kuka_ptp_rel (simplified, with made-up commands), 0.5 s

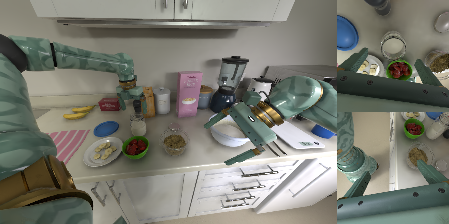R joints 99 11 -76 81 -85 95 -109, 430 91 199, -40 55 -74, 55 78 29, 110. L joints 1 121 -2 101 143 -86 56, 418 493 167, 6 2 -100, 36 -93 1, 110. Torso joints 306. Camera 150 57 453, 66 53 -53, 63 -78 0

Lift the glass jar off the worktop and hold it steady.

R: PTP_REL {A1 -23.24, A2 -0.66, A3 10.30, A4 4.05, A5 6.37, A6 -26.07, A7 20.75}
L: PTP_REL {A1 -0.36, A2 0.01, A3 0.21, A4 -0.24, A5 0.04, A6 0.04, A7 -0.12}
